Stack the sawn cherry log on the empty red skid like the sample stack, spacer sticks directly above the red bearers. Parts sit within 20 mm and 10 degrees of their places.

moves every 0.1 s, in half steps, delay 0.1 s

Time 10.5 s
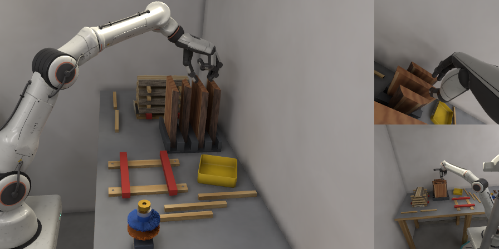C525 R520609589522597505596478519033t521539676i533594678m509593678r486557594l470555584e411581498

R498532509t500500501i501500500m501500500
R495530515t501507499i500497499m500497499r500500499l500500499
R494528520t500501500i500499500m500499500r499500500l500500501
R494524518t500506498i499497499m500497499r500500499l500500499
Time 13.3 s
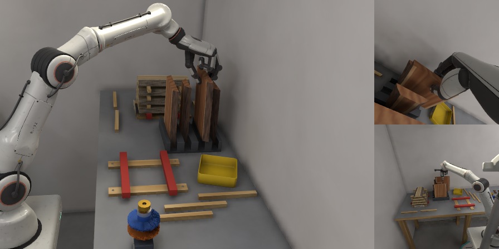C525 R521609584522598504596478519016t522547676i533585678m508585677r485560580l469559573e411580497

R519490389
R519494389
R518492386
R512490389499500504500
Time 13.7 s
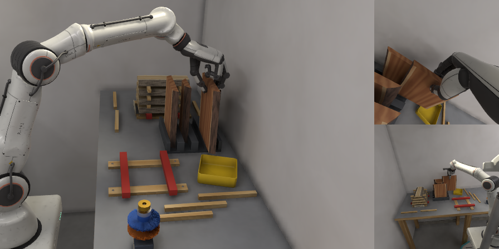C525 R526608560522597504596478519016t522547676i533585678m508585677r485560580l469559573e404573482

R495492403495502515500
R476494427494502528500
R463496451492500537500t503536485m500485493r500501499
R456496467490500539500
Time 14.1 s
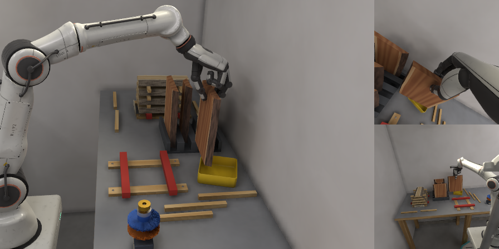C525 R523608541508600502598491519016t522547676i533585678m508584677r485560580l469559573e401571475

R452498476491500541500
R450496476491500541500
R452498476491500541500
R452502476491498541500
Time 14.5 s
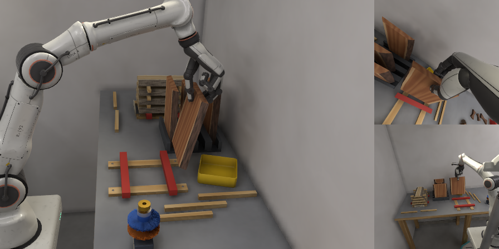C525 R512609535481598496596520519016t522547676i533585678m509584677r486561580l469559572e408573478

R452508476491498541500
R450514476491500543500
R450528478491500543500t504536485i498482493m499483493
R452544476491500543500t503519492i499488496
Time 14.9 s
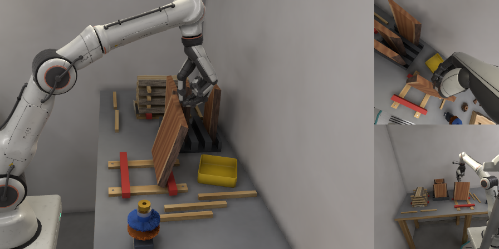C525 R501610530454589491587546517000t522565670i532577675m508575672r486561580l469559572e417577481

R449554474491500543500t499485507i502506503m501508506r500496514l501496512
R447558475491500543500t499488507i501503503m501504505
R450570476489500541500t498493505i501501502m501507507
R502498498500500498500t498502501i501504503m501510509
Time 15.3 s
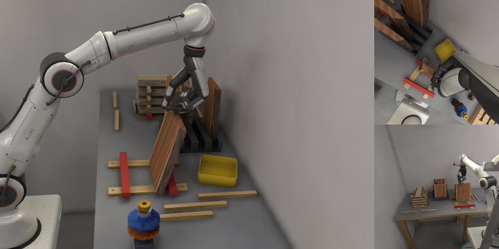C525 R489615525434574487572568516000t523553677i531568673m507560667r486557592l469555583e421579481

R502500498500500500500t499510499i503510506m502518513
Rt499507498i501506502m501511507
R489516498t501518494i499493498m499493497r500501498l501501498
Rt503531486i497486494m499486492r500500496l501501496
